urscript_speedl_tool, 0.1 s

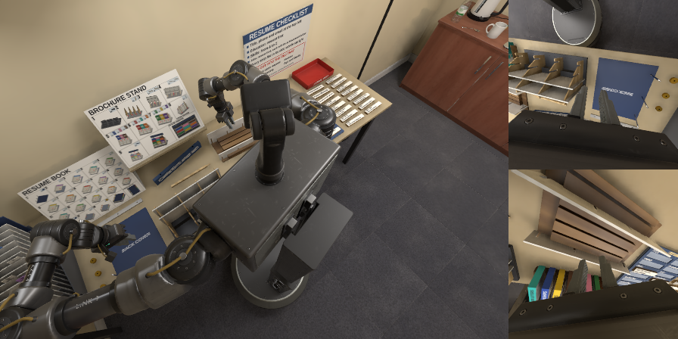R -155 1023 858, 29 95 -7, 31 -2 95, 23. L -506 905 203, 21 97 15, -84 26 -48, 22. Base. Camera 1184, -3 87 49, 100 3 0

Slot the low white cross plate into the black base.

speedl(in_tool([0.018, 0.133, 0.041, -0.40, 0.12, -1.52]), a=5) # right
rq_move(202) # right
speedl(in_tool([0.000, 0.000, 0.000, 0.00, 0.00, 0.00]), a=5) # left
rq_move(203) # left
set_base([0.000, 0.000, 0.00])
